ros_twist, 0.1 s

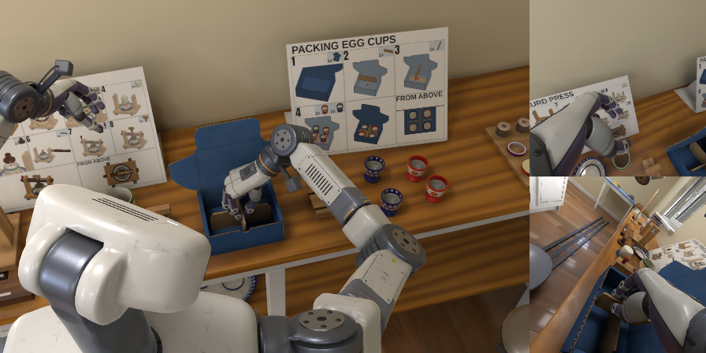R 561 -116 81, -5 9 -99, -14 99 10, 0, tips 15 39 124, 23 53 126, 6 53 125, -10 42 56, -22 42 51. L 657 169 314, 9 -49 -87, -98 -18 0, 50, tips 15 -14 125, 24 -79 126, 6 -79 125, -10 -40 66, -22 -40 60. Base. Camera -213 -158 1065, 67 -1 -74, -6 -100 -3

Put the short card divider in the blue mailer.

right_twist: {linear: {x: 0.001, y: -0.001, z: -0.066}, angular: {x: 0.00, y: 0.00, z: 0.00}}
right_gripper: {position: 0.000}
right_thumb: {thumb_x: 0.000, thumb_y: 0.000, thumb_z: 0.000}
right_index: {index_x: 0.000, index_y: 0.000, index_z: 0.000}
right_middle: {middle_x: 0.000, middle_y: 0.000, middle_z: 0.000}
right_ring: {ring_x: 0.000, ring_y: 0.000, ring_z: 0.000}
right_little: {little_x: 0.000, little_y: 0.000, little_z: 0.000}
left_twist: {linear: {x: 0.000, y: 0.000, z: 0.000}, angular: {x: 0.00, y: 0.00, z: 0.00}}
left_gripper: {position: 0.050}
left_thumb: {thumb_x: 0.000, thumb_y: 0.000, thumb_z: 0.000}
left_index: {index_x: 0.000, index_y: 0.000, index_z: 0.000}
left_middle: {middle_x: 0.000, middle_y: 0.000, middle_z: 0.000}
left_ring: {ring_x: 0.000, ring_y: 0.000, ring_z: 0.000}
left_little: {little_x: 0.000, little_y: 0.000, little_z: 0.000}
cmd_vel: {linear: {x: 0.000, y: 0.000}, angular: {z: 0.00}}
